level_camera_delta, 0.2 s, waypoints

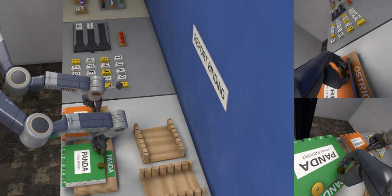R -192 1205 1334, 0 100 -1, -63 1 77, 20, tips 15 29 124, 24 64 126, 7 65 125, -10 40 66, -21 39 60. L -228 1205 1592, 0 100 -1, 33 -1 -94, 21, tips 15 -28 124, 24 -64 125, 6 -65 125, -10 -40 66, -22 -39 60. Base. Camera 2135, 0 58 81, 100 0 0

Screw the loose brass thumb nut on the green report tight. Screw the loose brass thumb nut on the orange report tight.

R499499499500545500482t503528489i498485495m499486494r500500497l501500497 L500499499501544500481t503469488i498514495m500513494r500500497l501500497
